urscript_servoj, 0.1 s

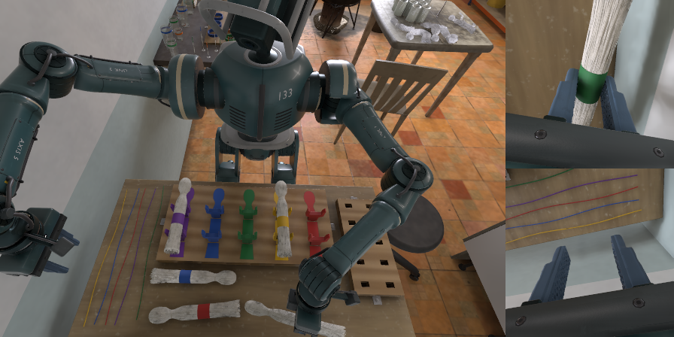R joints -42 137 30 72 -51 83 -82, 515 -406 222, -1 0 -100, 100 1 -1, 46. L joints 90 23 -95 73 -101 73 129, 613 113 68, 29 -2 -96, 93 -23 29, 25. Torso joints 399. Base. Camera 650 -20 771, -56 0 -83, -3 100 2
servoj([-0.7279, 2.3916, 0.5288, 1.2593, -0.8967, 1.4436, -1.4319]) # right
rq_move(149) # right
servoj([1.5689, 0.4007, -1.6632, 1.2690, -1.7652, 1.2790, 2.2430]) # left
rq_move(196) # left
set_torso([0.399])
set_base([0.000, 0.000, 0.0000])

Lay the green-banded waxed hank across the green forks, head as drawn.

servoj([-0.7322, 2.3900, 0.5283, 1.2619, -0.8984, 1.4384, -1.4309]) # right
servoj([1.6024, 0.4140, -1.6465, 1.3609, -1.7210, 1.3393, 2.1452]) # left
rq_move(254) # left
set_torso([0.400])
